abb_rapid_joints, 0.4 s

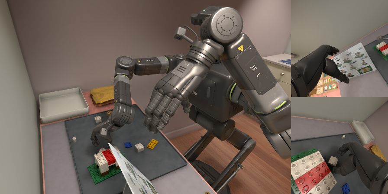R joints 102 11 -107 78 68 -97 127, 583 -89 50, 0 0 -100, 51 -86 0, 52, tips 15 14 124, 24 81 125, 6 80 125, -10 40 66, -21 40 59. L joints 111 42 -51 90 71 -111 38, 525 259 397, 0 0 -100, -100 0 0, 96, tips 15 12 123, 21 -106 124, 4 -106 125, -13 -107 122, -28 -104 102. Torso joints 205. Base. Camera 782 545 656, -48 -73 -48, -84 54 2
T_ROB_R: MoveAbsJ [102.1,10.9,-106.6,77.8,67.7,-97.5,126.7], vmax, fine, tool0;
T_ROB_R: g_MoveTo 52.0;
T_ROB_R: Set_thumb [14.8,13.5,124.3];
T_ROB_R: Set_index [23.8,80.8,125.3];
T_ROB_R: Set_middle [6.0,80.3,125.0];
T_ROB_R: Set_ring [-10.1,40.0,66.4];
T_ROB_R: Set_little [-21.3,39.6,59.2];
T_ROB_L: MoveAbsJ [110.7,42.3,-50.9,89.8,71.2,-111.1,37.8], vmax, fine, tool0;
T_ROB_L: g_MoveTo 96.0;
T_ROB_L: Set_thumb [15.0,12.0,123.1];
T_ROB_L: Set_index [21.1,-105.7,124.2];
T_ROB_L: Set_middle [4.0,-106.2,125.3];
T_ROB_L: Set_ring [-12.5,-106.9,121.5];
T_ROB_L: Set_little [-28.1,-104.4,102.2];
Set_torso [204.9];
Set_base [0.0,0.0,0.0];

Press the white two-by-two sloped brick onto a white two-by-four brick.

T_ROB_R: MoveAbsJ [101.6,10.5,-108.2,77.4,67.7,-95.8,127.3], vmax, fine, tool0;
T_ROB_R: g_MoveTo 42.0;
T_ROB_R: Set_thumb [14.8,18.5,124.3];
T_ROB_R: Set_index [23.8,75.8,125.2];
T_ROB_R: Set_middle [6.0,75.3,125.0];
T_ROB_R: Set_ring [-10.2,40.0,66.6];
T_ROB_R: Set_little [-21.1,39.6,59.2];
Set_base [-0.1,-0.1,0.0];
